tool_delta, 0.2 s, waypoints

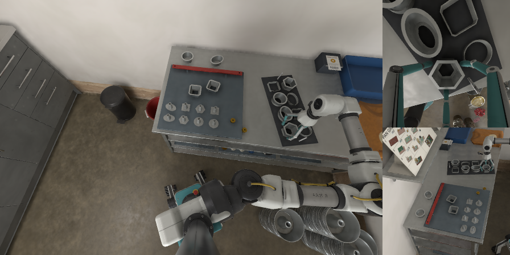R 562 887 324, 3 100 -3, 59 -4 -81, 84, tips 0 -48 199, 41 24 200, -42 25 199. Base. Camera 914, -1 93 36, 100 1 0

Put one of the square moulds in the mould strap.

R500500500500500500505t500498501i502501500m498501500
